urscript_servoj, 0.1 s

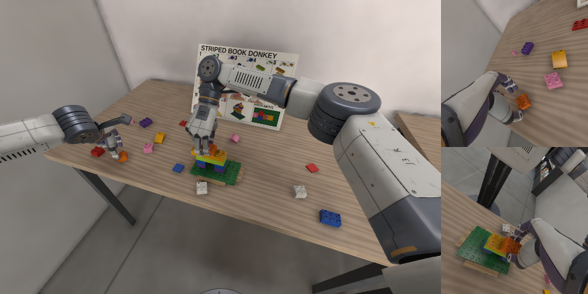R joints 92 7 -92 60 129 -98 -101, 514 24 849, 0 0 -100, -92 40 0, 26, tips 14 24 124, 24 64 125, 6 65 124, -10 42 56, -22 42 51. L joints 98 66 -108 110 53 -66 76, 570 347 794, 0 0 -100, -94 -35 0, 47, tips 15 -16 124, 24 -78 125, 6 -78 126, -10 -40 66, -21 -39 60. Torso joints 532. Base. Head -2 46. Camera 128 -3 1245, 70 -2 -71, -3 -100 0
servoj([1.6077, 0.1218, -1.6071, 1.0466, 2.2525, -1.7095, -1.7604]) # right
rq_move(187) # right
set_thumb([0.014, 0.024, 0.124]) # right
set_index([0.024, 0.064, 0.125]) # right
set_middle([0.006, 0.065, 0.124]) # right
set_ring([-0.010, 0.042, 0.056]) # right
set_little([-0.022, 0.042, 0.051]) # right
servoj([1.7189, 1.1455, -1.8920, 1.9149, 0.9276, -1.1440, 1.3229]) # left
rq_move(130) # left
set_thumb([0.015, -0.016, 0.124]) # left
set_index([0.024, -0.078, 0.125]) # left
set_middle([0.006, -0.078, 0.126]) # left
set_ring([-0.010, -0.040, 0.066]) # left
set_little([-0.021, -0.039, 0.060]) # left
set_torso([0.532])
set_base([0.000, 0.000, 0.0000])
set_head([-0.0342, 0.7961])

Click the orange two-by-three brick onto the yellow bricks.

servoj([1.6078, 0.1256, -1.6007, 1.0541, 2.2486, -1.7097, -1.7552]) # right
rq_move(220) # right
set_thumb([0.015, 0.023, 0.124]) # right
set_index([0.024, 0.065, 0.125]) # right
set_middle([0.006, 0.066, 0.124]) # right
set_little([-0.021, 0.041, 0.051]) # right
servoj([1.6906, 1.1375, -1.8969, 1.9180, 0.8972, -1.1323, 1.3520]) # left
rq_move(156) # left
set_thumb([0.014, -0.020, 0.125]) # left
set_index([0.024, -0.073, 0.126]) # left
set_middle([0.006, -0.072, 0.126]) # left
set_base([0.000, 0.000, 0.0001])
